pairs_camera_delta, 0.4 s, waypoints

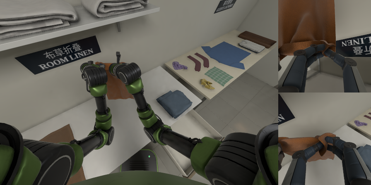R -111 -167 618, 0 -39 92, 100 0 0, 0, tips 0 -8 142, 12 9 144, -12 7 143. L -252 -167 617, 0 -39 92, -98 -16 -7, 0, tips 0 7 141, 12 -7 143, -12 -8 144. Base. Head 0 55. Camera 1802, 0 -57 -82

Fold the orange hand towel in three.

R: position x=+0 y=+0 z=+0 rotation rx=+0.1 ry=-0.1 rz=+0.0 thumb thumb_x=+0 thumb_y=+21 thumb_z=-13 index index_x=+0 index_y=-18 index_z=-9 middle middle_x=+0 middle_y=-15 middle_z=-7 | L: position x=+0 y=+0 z=+0 rotation rx=+0.1 ry=-0.1 rz=+0.0 thumb thumb_x=+0 thumb_y=-21 thumb_z=-12 index index_x=+0 index_y=+15 index_z=-7 middle middle_x=+0 middle_y=+17 middle_z=-9 | base forward=-5 left=-25 turn_left=+13.9 | head pan=-0.2 tilt=+0.0
